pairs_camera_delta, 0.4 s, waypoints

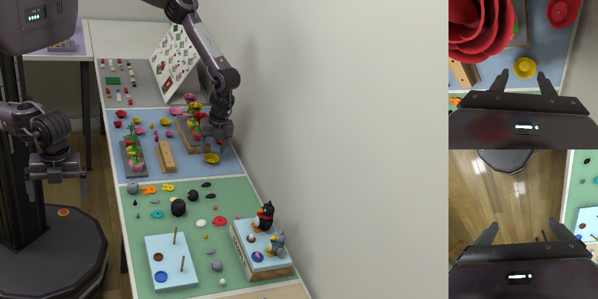R -422 115 1089, -16 79 59, 95 -3 30, 110. L -43 0 1543, -17 79 59, 97 3 24, 62. Base. Camera 975, 16 -79 -59

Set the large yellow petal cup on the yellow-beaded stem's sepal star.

R: position x=+0 y=+0 z=+0 | L: position x=+4 y=+5 z=+7 rotation rx=+0.0 ry=+0.1 rz=-0.2 | base forward=+0 left=+0 turn_left=+0.0
